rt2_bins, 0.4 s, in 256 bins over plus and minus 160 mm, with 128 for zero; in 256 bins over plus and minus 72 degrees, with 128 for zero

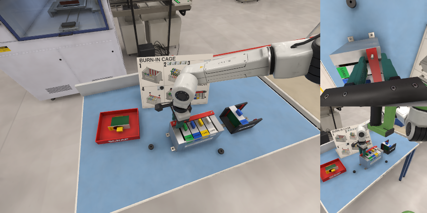R 767 11 127, 0 0 -100, 100 0 0, 36. Base. Camera 512 173 649, 56 -17 -81, -29 -96 0

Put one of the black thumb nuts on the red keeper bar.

0 127 131 156 128 128 129 156 128 128 128
